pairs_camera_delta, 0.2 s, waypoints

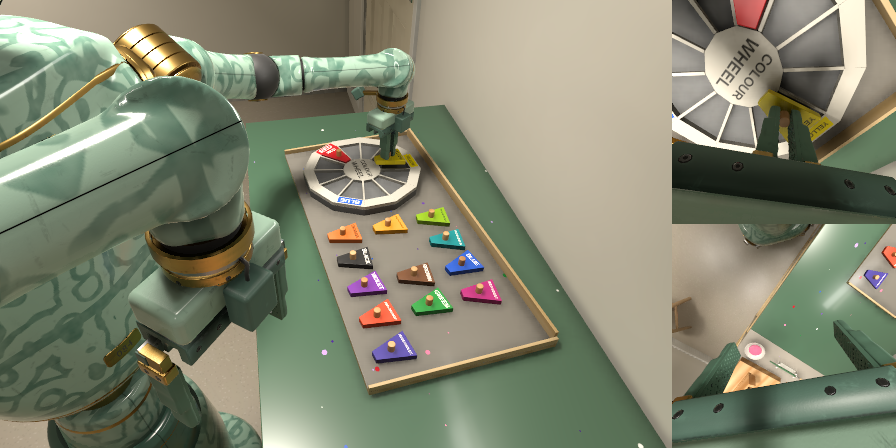R -87 111 433, 2 74 67, 51 -58 63, 110. L 123 -170 1195, 1 74 68, 71 -48 52, 11. Base. Camera 749, -1 -74 -67

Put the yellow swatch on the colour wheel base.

R: position x=-1 y=+0 z=+0 rotation rx=+0.1 ry=-0.2 rz=+0.2 | L: position x=+7 y=+0 z=+3 grip=-11 | base forward=+0 left=+0 turn_left=+0.0
